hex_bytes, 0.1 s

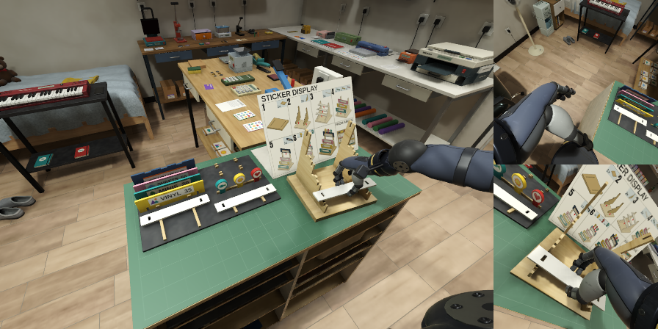R 301 494 459, 2 100 0, -37 0 93, 29, tips 15 22 124, 24 67 125, 6 65 125, -10 43 56, -22 41 51. L -423 211 109, 47 78 43, 88 -36 -31, 96, tips 15 12 123, 21 -106 124, 4 -106 125, -13 -107 122, -28 -104 102. Base. Head -20 41. Camera 572, 0 66 75, 100 0 0

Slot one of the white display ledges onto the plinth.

802803819800800800DA0800800800800800800800800800800800800800800800800800800800800800000800800800800800800800800800800800800800800800800800800800800
